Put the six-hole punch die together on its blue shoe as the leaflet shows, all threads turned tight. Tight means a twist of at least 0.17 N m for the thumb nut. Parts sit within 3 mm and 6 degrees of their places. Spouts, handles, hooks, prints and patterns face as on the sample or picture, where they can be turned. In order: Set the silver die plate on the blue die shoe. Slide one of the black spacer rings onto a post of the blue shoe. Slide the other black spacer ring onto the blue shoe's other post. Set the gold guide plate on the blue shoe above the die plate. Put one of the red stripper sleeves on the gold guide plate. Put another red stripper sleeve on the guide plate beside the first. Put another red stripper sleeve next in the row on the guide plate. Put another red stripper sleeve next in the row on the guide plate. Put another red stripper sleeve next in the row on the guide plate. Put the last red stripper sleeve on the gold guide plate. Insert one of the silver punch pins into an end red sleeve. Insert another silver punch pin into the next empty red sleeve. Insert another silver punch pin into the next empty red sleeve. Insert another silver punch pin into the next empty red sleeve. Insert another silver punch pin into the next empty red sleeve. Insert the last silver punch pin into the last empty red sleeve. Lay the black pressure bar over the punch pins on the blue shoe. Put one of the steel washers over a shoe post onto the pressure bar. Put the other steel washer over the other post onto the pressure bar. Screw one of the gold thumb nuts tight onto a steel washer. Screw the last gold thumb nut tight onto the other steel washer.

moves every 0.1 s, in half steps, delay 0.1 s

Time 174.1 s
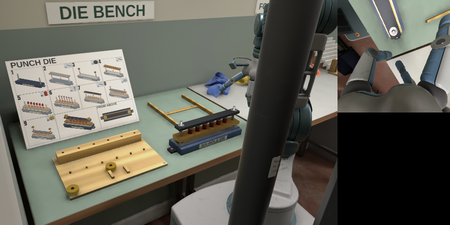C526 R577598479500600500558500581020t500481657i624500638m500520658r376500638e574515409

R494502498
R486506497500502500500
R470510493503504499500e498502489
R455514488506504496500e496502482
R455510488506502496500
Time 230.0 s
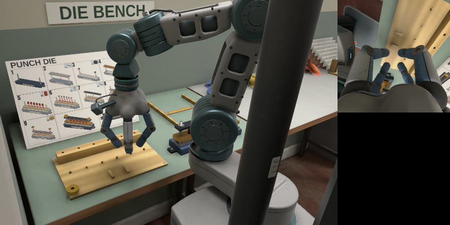C526 R473604411501600501479499598038t500471657i528500657m500528658r472500657e543516403

R394534423497404501500
R394536423499406502500
R404538431499414502500
R423538444499430504500
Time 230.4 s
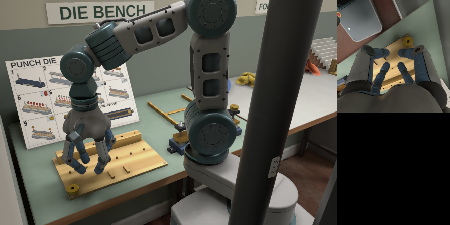C526 R451611396501600501422501563038t500471657i528500657m500528658r472500657e519515401

R449540464499454504500
R476546483499478502500
R491542497
R498528499
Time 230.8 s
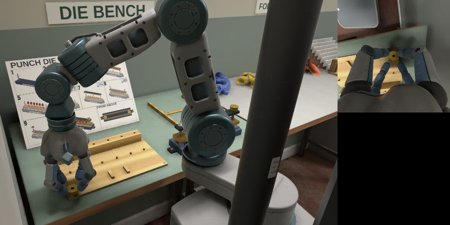C526 R443619389501600500408501538038t500471657i528500657m500528658r472500657e505518397

R500512500
hold
hold
R503500499
R506500496
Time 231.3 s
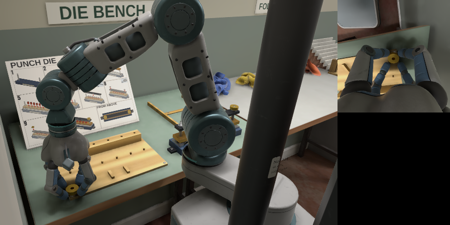C526 R442622389500600500408500538038t500472657i528500657m500529658r472500657e503518397

R506500496
R503500497500498500500m500498499
hold
Rm500497499
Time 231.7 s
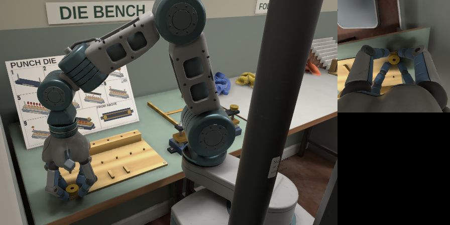C526 R443622388500600500407500538040t500472657i528500657m500530658r472500657e504518397

Rm500497499
Rt500505500i496500500m500499499r504500500
hold
Rt500505500i496500500m500499500r504500500
Rt500500499i495500500m500499500r504500500
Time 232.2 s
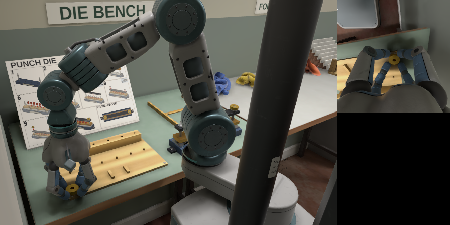C526 R443622388500600500407500537036t500475658i525500657m500530657r475500657e504518397

R499500502t500499499m500501500r504500500
Rt500499500i501500500m500501500r501500500
Rt500504499i495500498m500495498r504500498
Rt500508497i490500495m500489496r509500495
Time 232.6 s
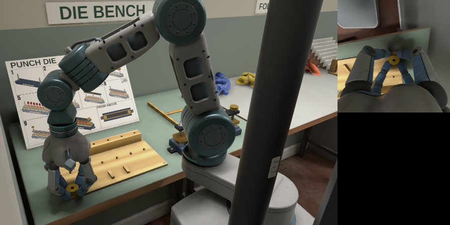C526 R443621388500600500407500537037t500474657i524500658m500530657r477500658e504518397

Rt500510496i486500493m500486494r513500493
Rt500506498i489500495m500492497r510500495
R500494500t500503499i491500496m500496499r508500497
R500484500
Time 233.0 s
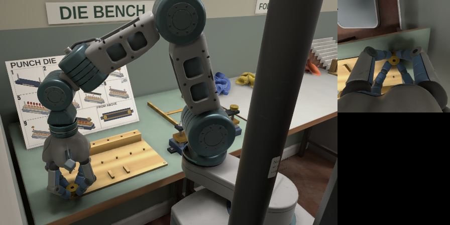C526 R443622388500600500407500537026t500479656i522500657m500524655r478500656e504518397

R505470504500498500500
R512458509500492500500
R532452524500474500500
R559452547500452500500
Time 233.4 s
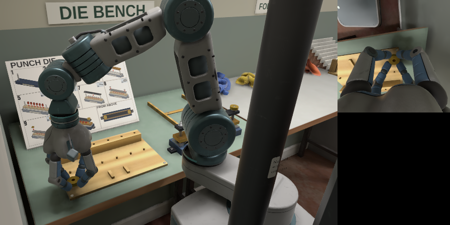C526 R445615390500600500406500533027t500479656i522500657m500524656r478500657e508517398

R583454569500432500500t500504498i489500495m500493497r511500495
R596456580500420500500t500505498i488500495m500492497r512500495
R603460585501416498500i487500494m500491496r512500494
R607464586501414498500
